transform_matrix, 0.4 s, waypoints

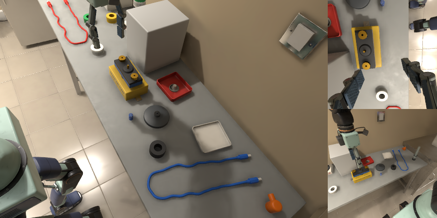R 437 213 243, 1 0 -100, -99 -15 -1, 80. Base. Camera 219 -313 675, 41 40 -82, 82 -56 14
matrix: 0.152 -0.988 0.013 0.437 -0.988 -0.152 0.003 0.213 -0.001 -0.013 -1.000 0.243; gripper: 0.080
base: 0.000 0.000 0.000

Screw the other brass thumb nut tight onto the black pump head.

matrix: 0.180 -0.984 0.007 0.427 -0.984 -0.180 -0.002 0.209 0.003 -0.007 -1.000 0.243; gripper: 0.138
